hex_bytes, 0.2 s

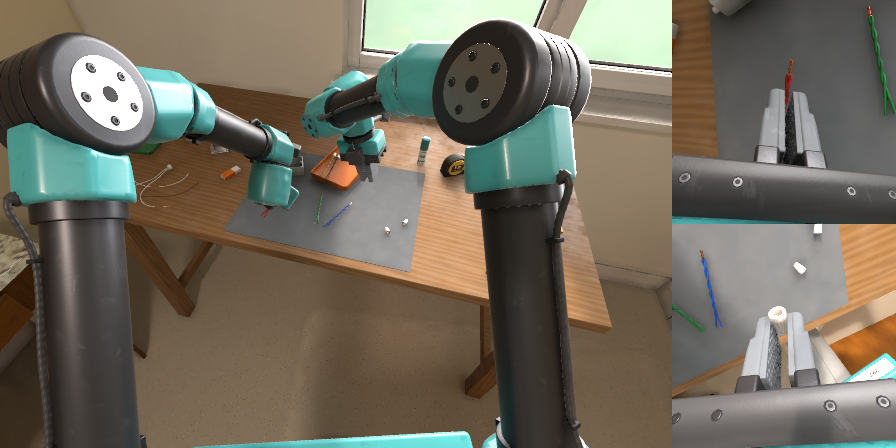R 77 525 617, 26 96 -7, 87 -27 -42, 10. L -141 603 635, -3 73 68, 81 42 -41, 4. Camera 696, 0 75 66, 100 0 0

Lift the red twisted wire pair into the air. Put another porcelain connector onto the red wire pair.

82E6576E172F7F395FFFF7C17A270A8948FB96BFF5
